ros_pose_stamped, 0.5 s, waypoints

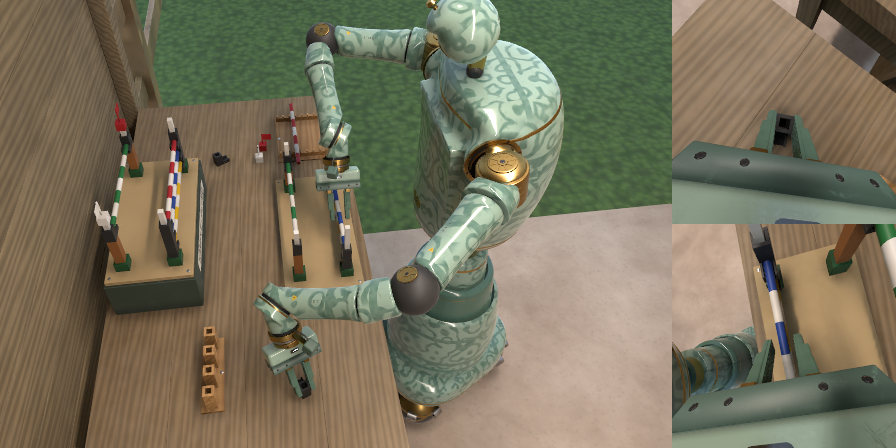R 363 28 86, 1 50 -87, 100 -1 0, 28. L 503 467 30, -19 46 -87, 92 38 0, 21. Base. Camera 517 1054 1188, -9 -67 -74, -99 14 0
right_pose: {position: {x: 0.3632, y: 0.0278, z: 0.0863}, orientation: {x: -0.686, y: -0.681, z: -0.182, w: 0.180}}
right_gripper: {position: 0.0279}
left_pose: {position: {x: 0.5031, y: 0.4673, z: 0.0296}, orientation: {x: -0.537, y: -0.803, z: -0.142, w: 0.215}}
left_gripper: {position: 0.0215}
base: {forward: 0.0000, left: 0.0000, turn_left: 0.000}

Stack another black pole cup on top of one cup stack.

right_pose: {position: {x: 0.3778, y: 0.0075, z: 0.1182}, orientation: {x: -0.693, y: -0.674, z: -0.183, w: 0.179}}
right_gripper: {position: 0.0379}
left_pose: {position: {x: 0.4991, y: 0.4573, z: 0.0663}, orientation: {x: -0.540, y: -0.801, z: -0.143, w: 0.215}}
left_gripper: {position: 0.0115}
base: {forward: -0.0001, left: 0.0000, turn_left: 0.000}
